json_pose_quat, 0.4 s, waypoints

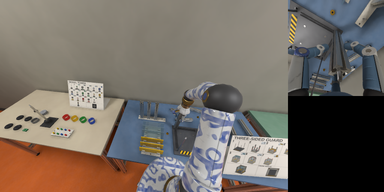R 530 -54 191, 2 0 -100, 100 0 2, 44, tips 0 -28 145, 28 14 145, -28 14 145. Base. Camera 23 164 854, 73 12 -67, 16 -99 0
{"arm": {"position": [0.530, -0.054, 0.191], "rotation": [0.008, 0.707, 0.707, 0.008], "gripper": 0.044, "thumb": [0.000, -0.028, 0.145], "index": [0.028, 0.014, 0.145], "middle": [-0.028, 0.014, 0.145]}, "base": [0.000, 0.000, 0.000]}

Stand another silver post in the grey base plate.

{"arm": {"position": [0.531, -0.051, 0.259], "rotation": [0.006, 0.678, 0.735, 0.005], "gripper": 0.050, "thumb": [0.000, -0.032, 0.146], "index": [0.029, 0.016, 0.146], "middle": [-0.029, 0.016, 0.146]}}
